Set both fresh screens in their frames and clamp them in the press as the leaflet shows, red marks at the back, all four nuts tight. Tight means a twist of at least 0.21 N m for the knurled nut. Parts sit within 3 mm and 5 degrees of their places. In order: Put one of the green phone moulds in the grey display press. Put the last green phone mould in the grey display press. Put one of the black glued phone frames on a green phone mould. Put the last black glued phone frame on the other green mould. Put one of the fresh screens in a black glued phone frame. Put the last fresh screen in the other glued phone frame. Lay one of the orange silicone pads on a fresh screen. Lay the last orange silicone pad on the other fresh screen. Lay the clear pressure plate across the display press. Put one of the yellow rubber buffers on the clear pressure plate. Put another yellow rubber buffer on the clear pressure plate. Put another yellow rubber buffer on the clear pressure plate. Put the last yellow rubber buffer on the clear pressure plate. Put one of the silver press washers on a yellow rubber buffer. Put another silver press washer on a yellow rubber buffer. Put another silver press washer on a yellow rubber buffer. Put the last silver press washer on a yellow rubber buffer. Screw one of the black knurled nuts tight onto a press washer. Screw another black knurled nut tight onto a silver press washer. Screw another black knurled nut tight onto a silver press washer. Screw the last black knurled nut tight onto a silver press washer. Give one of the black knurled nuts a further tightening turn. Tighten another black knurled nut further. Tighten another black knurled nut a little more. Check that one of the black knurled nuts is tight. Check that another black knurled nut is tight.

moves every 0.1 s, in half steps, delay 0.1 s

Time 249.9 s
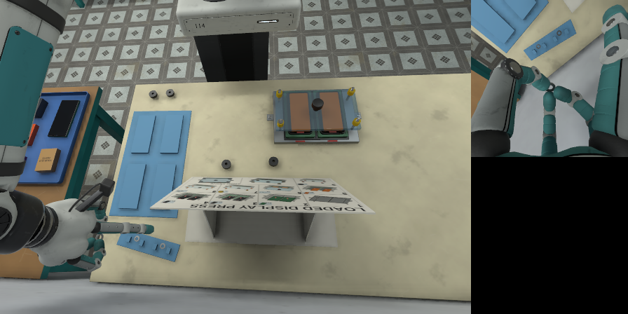C566 R421618270500600500483500401011t500487632i596469642m508511632r492511632l399467640e454530365

R570434542500504500500
R583450549500506500500
R588458551500506500500
R589466552502506499500
R589470552502506499500
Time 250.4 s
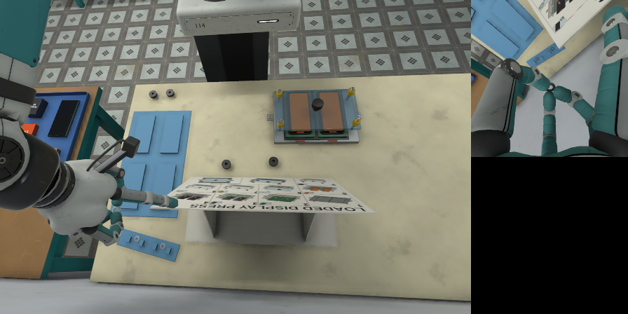C566 R444603283499600500478500402011t500487632i596469642m508511632r492511632l399467640e465512380

R591474551501506497500
R592476553501506497500
R590478554502506499500
R590480554502506499500
R592484553502506499500
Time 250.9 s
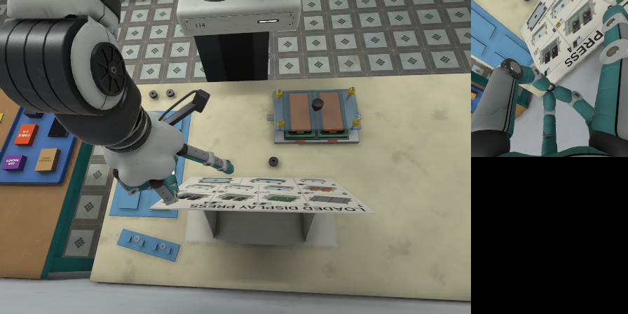C566 R470597297499600500473500404011t500487632i596469642m508511632r492511632l399467640e474502394

R592484553500506500500
R591486556499506498500
R591486556501506497500
R590488554502506499500
R592490553502506499500
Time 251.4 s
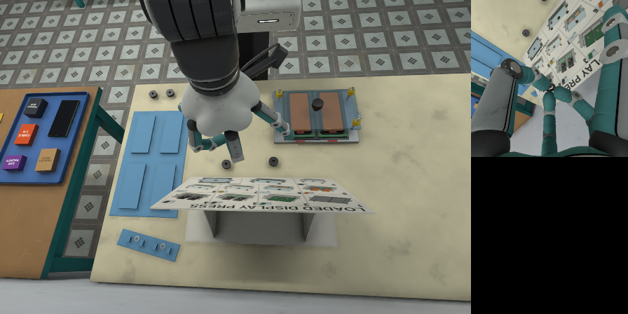C566 R495593312499600500467500406011t500487632i596469642m508511632r492511632l399467640e480497407

R590492554501506497500
R590490554501506497500
R590492554499506498500
R591494556500506500500
R593494555502506499500
